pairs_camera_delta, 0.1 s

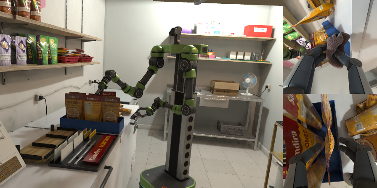R -387 27 1912, -48 85 21, 15 -16 98, 45, tips 0 -31 146, 12 30 146, -12 30 147. L -35 176 2069, -96 13 -25, 20 94 -29, 0, tips 0 12 145, 12 -6 147, -12 -5 147. Base. Camera 1477, 6 -98 -17

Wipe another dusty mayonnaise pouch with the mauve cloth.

R: position x=+16 y=-53 z=-11 rotation rx=+0.0 ry=+0.1 rz=-0.1 grip=-1 thumb thumb_x=+0 thumb_y=+0 thumb_z=+0 index index_x=+0 index_y=+1 index_z=+0 middle middle_x=+0 middle_y=+0 middle_z=+0 | L: position x=+0 y=+0 z=+0 grip=-1 thumb thumb_x=+0 thumb_y=-22 thumb_z=-11 index index_x=+0 index_y=+20 index_z=-10 middle middle_x=+0 middle_y=+18 middle_z=-9 | base forward=+0 left=+0 turn_left=+0.0
